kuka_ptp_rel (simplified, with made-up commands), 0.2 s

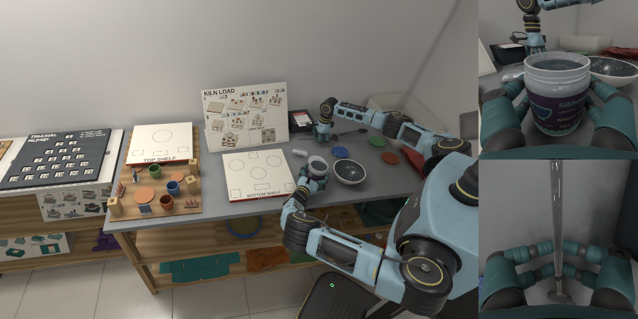R joints 59 51 -60 51 72 -82 43, 541 -481 -7, 0 0 -100, 68 -73 0, 5, tips 19 -11 108, 19 10 108, -19 10 108, -19 -10 108. L joints 75 3 -126 69 -121 -38 -69, 436 -208 52, 2 -100 -9, -100 -2 0, 77, tips 19 45 131, 19 -48 131, -19 -48 131, -19 45 132. Torso joints 718. Base. Camera 263 621 918, 41 -57 -72, -80 -60 2

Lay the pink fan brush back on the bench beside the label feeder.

R: GRIP(6.7)
R: SET_thumb({thumb_x 0.0, thumb_y -4.7, thumb_z 1.3})
R: SET_index({index_x 0.0, index_y 6.7, index_z 2.8})
R: SET_middle({middle_x 0.0, middle_y 6.7, middle_z 3.1})
R: SET_ring({ring_x 0.0, ring_y -6.7, ring_z 3.1})
L: GRIP(61.9)
